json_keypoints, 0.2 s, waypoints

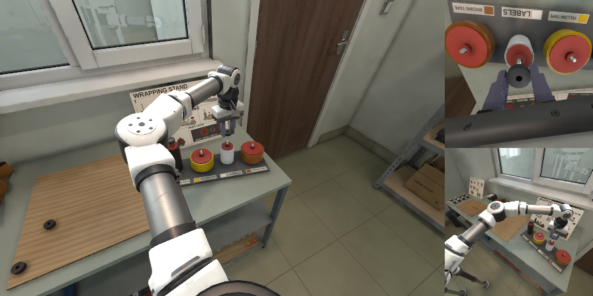R 860 118 185, 1 -1 -100, -66 75 -1, 31. Base. Camera 252 17 661, 72 15 -67, 20 -98 0
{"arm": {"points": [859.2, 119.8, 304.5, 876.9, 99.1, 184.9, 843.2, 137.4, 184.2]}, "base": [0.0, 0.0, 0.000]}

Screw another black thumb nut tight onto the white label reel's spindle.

{"arm": {"points": [858.3, 119.6, 304.6, 874.6, 101.3, 184.9, 844.8, 135.1, 184.2]}}
